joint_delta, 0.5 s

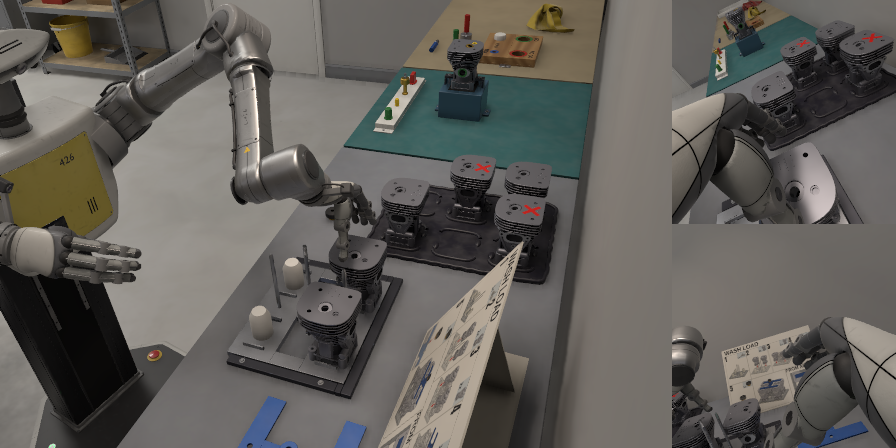R joints 45 51 5 140 -125 84 -89, 509 -129 311, 42 76 -49, 90 -29 33, 104, tips 9 -10 133, 25 112 135, 7 113 135, -11 113 131. L joints 121 41 -120 90 103 -90 165, 717 227 179, 24 4 -97, 21 -98 1, 102, tips 9 9 133, 25 -109 136, 6 -109 136, -11 -109 132. Torso joints 623. Base. Camera 1228 -530 885, -48 65 -59, 83 55 -6

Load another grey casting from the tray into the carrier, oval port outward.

R498500500501499499500500 L517505497492511491482502t500500500i500498500m500497500r500497500 T501 B500500500
